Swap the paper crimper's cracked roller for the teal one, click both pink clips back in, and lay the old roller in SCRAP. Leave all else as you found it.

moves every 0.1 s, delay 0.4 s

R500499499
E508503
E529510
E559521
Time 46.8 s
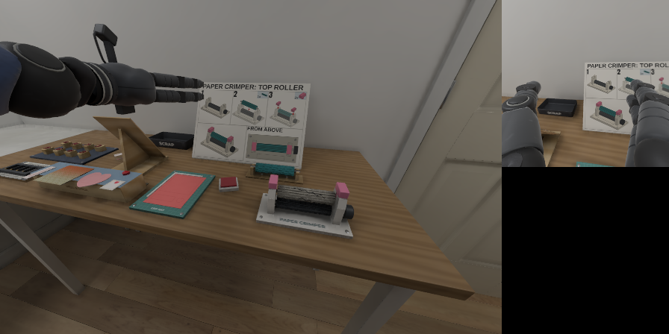C529 R446505372509506599599510490152t500408677i515590678m485590678e514427267 E494529

E592533
E621543
E642550
E653554
E654555
E644551
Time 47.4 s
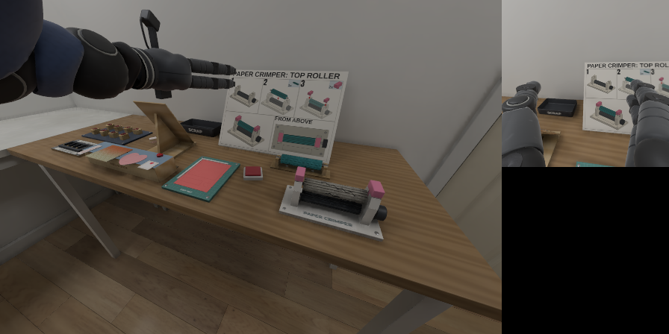C535 R485503382535506594593510465152t500408677i515590678m485590678e524425264 E509535

E624544
E594533
E559521
hold
hold
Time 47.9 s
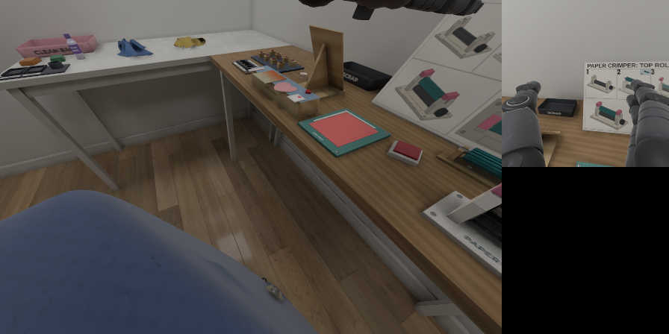C549 R589498359588506548547510412152t500408677i515590678m485590678e540421244 E551549

hold
hold
hold
hold
hold
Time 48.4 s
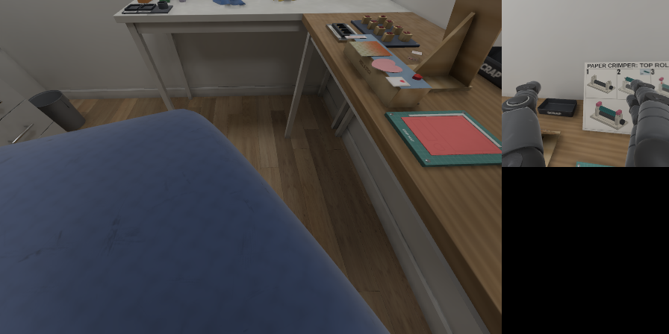C556 R625497325599506516515510402152t500408677i515590678m485590678e541419233 E570556

R499496500
R499492500e501493501
R499486500e501486502
R498480500e501480502
R498476500e501478500
R499471500e501477497
R499472500e501478497
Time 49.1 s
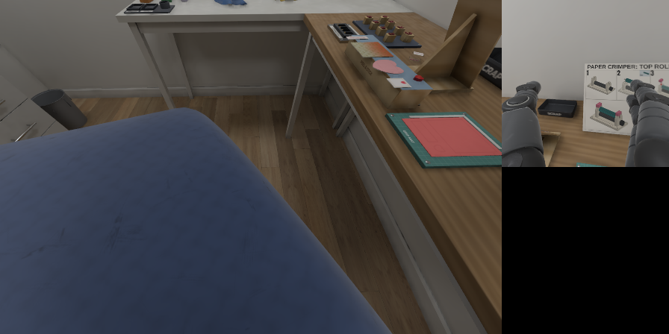C556 R626496325599506515515510402152t500408677i515590678m485590678e541419233 E570556

R499476500e501479499
R499478500e501479500
R499479500e501480501
R499479500e501480501
R499478500e501480501
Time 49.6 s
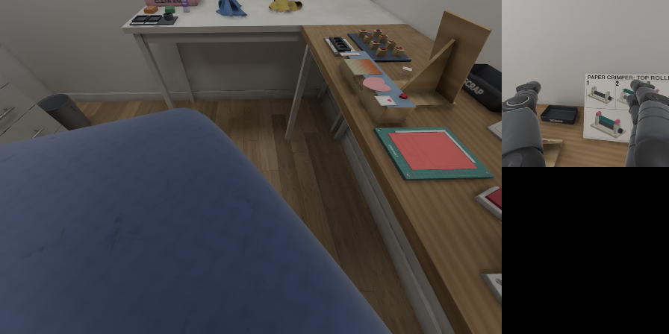C556 R625495325599507515515510402152t500408677i515590678m485590678e541419232 E570556

R499479500e501480501
R498479500e501480501
R498479500e501480501
R499478500e501479500
R499478500e501480501
